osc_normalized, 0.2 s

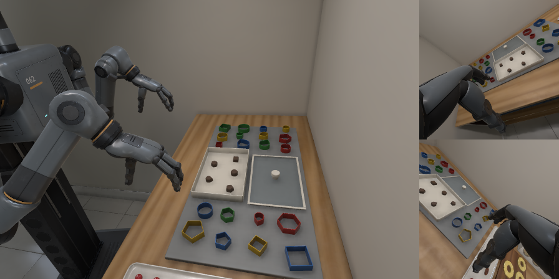R 505 -321 247, 0 0 -100, 100 0 0, 96, tips 17 -13 122, 29 106 124, 6 107 125, -18 107 121. L 426 100 244, 0 0 -100, -100 0 0, 96, tips 17 13 122, 29 -106 123, 6 -107 125, -18 -107 121. Base. Camera 669 -745 606, -4 85 -53, 100 0 -9

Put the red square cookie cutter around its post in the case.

[0.000, 0.000, 0.000, 0.000, 0.000, 0.000, -1.00, 0.000, 0.000, 0.000, 0.000, 0.000, 0.000, 0.000, 0.000, 0.000, 0.000, 0.000, 0.000, 0.000, 0.000, 0.000, 0.000, 0.000, 0.000, -1.00, 0.000, 0.000, 0.000, 0.000, 0.000, 0.000, 0.000, 0.000, 0.000, 0.000, 0.000, 0.000, 0.000, 0.000, 0.000]
